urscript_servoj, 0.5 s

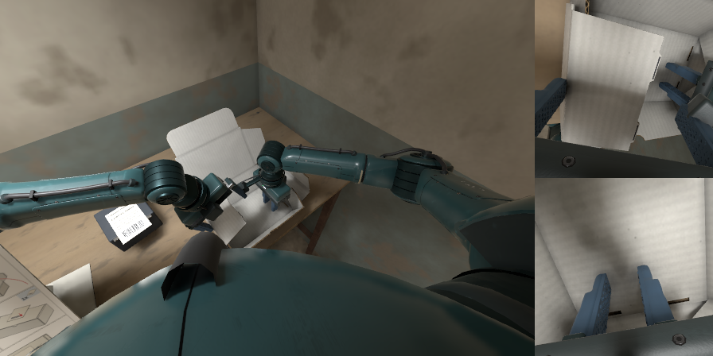R joints 52 29 -77 87 58 -82 -57, 448 -119 15, 0 1 -100, 91 42 0, 28. L joints 74 33 -99 114 61 -57 112, 395 15 116, 18 -37 -91, 37 -83 41, 110. Torso joints 469. Base. Camera 100 -19 591, 61 -16 -78, -25 -97 0
servoj([0.9104, 0.4981, -1.3509, 1.5213, 1.0062, -1.4250, -1.0019]) # right
rq_move(189) # right
servoj([1.2906, 0.5766, -1.7293, 1.9921, 1.0567, -0.9998, 1.9553]) # left
rq_move(1) # left
set_torso([0.469])
set_base([0.000, 0.000, 0.0000])

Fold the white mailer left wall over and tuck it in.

servoj([0.9122, 0.5032, -1.3495, 1.5319, 1.0160, -1.4314, -0.9989]) # right
rq_move(170) # right
servoj([1.2247, 0.6926, -1.8430, 2.1339, 0.6650, -1.1246, 2.1531]) # left
rq_move(0) # left
set_base([0.000, 0.000, 0.0001])
